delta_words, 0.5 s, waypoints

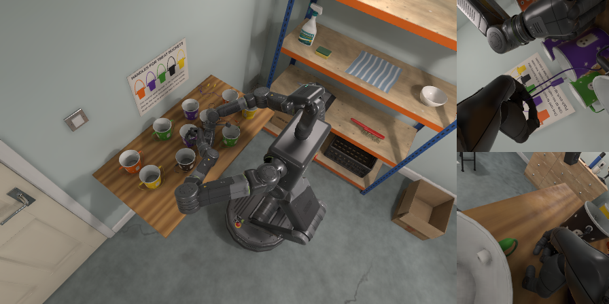R -21 1344 833, 5 100 -1, -29 0 -96, 11, tips 18 28 106, 18 66 107, 7 43 74, -10 40 66, -21 39 60. L -153 1137 799, -92 12 37, -37 0 -93, 0, tips 17 -40 106, 19 -50 107, 7 -45 63, -10 -43 56, -22 -42 51. Base. Camera 2143, 6 85 52, 100 -7 0

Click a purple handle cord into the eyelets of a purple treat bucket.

R right 1 up 38 tipaway 0 open 1t500499500i500500500m500500500r500501500l500500500 L right 0t502486491i503512491m500500500r500500500l500500500 B500500500
